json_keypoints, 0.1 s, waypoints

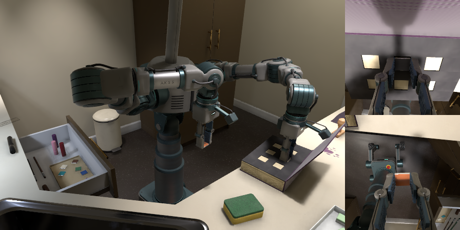R 383 -204 290, -1 0 -100, 0 -100 0, 25. L 566 20 218, 0 0 -100, 2 -100 0, 25. Base. Camera 812 -763 743, -64 62 -46, 70 72 0
{"right": {"points": [384.1, -204.5, 409.9, 382.6, -181.7, 290.0, 382.7, -226.6, 289.9]}, "left": {"points": [565.9, 20.2, 338.1, 566.8, -2.4, 218.1, 566.1, 42.4, 218.1]}, "base": [0.0, 0.0, 0.000]}

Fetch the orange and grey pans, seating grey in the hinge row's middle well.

{"right": {"points": [384.3, -204.5, 409.8, 382.7, -186.5, 289.9, 382.8, -221.9, 289.8]}, "left": {"points": [567.0, 20.7, 336.6, 566.5, 2.7, 216.7, 566.0, 38.1, 216.6]}, "base": [0.6, 0.3, 0.001]}
